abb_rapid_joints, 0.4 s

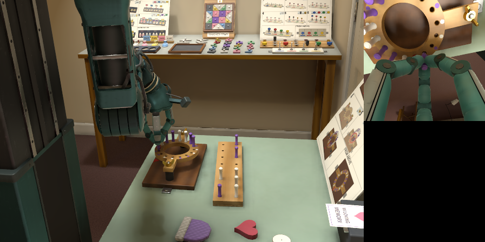R joints -105 4 99 -33 -81 -123, 47 360 94, -1 0 -100, -69 -72 1, 1, tips 0 -9 151, 8 5 151, -7 4 152. Torso joints 805. Base. Camera 336 -643 595, -19 90 -40, 98 19 -5
MoveAbsJ [-104.5,3.6,99.3,-33.2,-80.8,-122.9], vmax, fine, tool0;
g_MoveTo 0.9;
Set_thumb [0.0,-9.4,151.3];
Set_index [7.9,4.5,151.3];
Set_middle [-6.8,3.9,151.7];
Set_torso [804.7];
Set_base [0.0,0.0,0.0];

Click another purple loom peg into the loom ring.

MoveAbsJ [-104.3,3.4,95.8,-33.5,-77.7,-121.0], vmax, fine, tool0;
g_MoveTo 14.2;
Set_thumb [0.0,9.0,140.0];
Set_index [-15.1,-8.8,133.2];
Set_middle [16.6,-9.5,132.6];
